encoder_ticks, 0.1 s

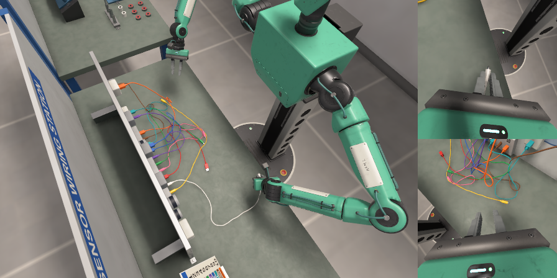R joints -2 105 -40 124 115 -17 -50, 399 -411 179, 36 45 -82, 78 -62 0, 27. L joints 45 74 -91 121 94 -47 -83, 297 266 57, -23 -53 -82, -91 41 0, 12. Torso joints 715. Base. Camera 754 497 1216, -26 -40 -88, -87 49 3
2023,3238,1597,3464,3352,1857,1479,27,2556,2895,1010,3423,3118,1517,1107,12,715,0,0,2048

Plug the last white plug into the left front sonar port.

2023,3238,1598,3464,3352,1857,1479,27,2556,2909,1036,3424,3109,1596,1258,0,715,0,0,2048
